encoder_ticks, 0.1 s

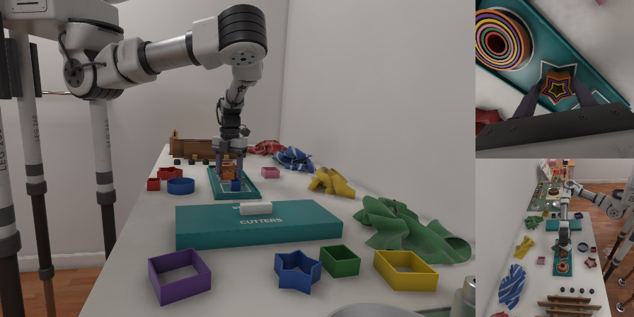R joints 10 103 -108 126 -89 68 36, 492 294 32, 0 1 -100, 98 -22 0, 63. Torso joints 636. Base. Camera 716 -567 272, -22 95 -21, 97 23 4
2161,3225,824,3479,1035,2817,2462,63,636,0,0,2048

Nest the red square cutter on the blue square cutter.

2168,3238,845,3483,1056,2827,2456,63,636,0,0,2048
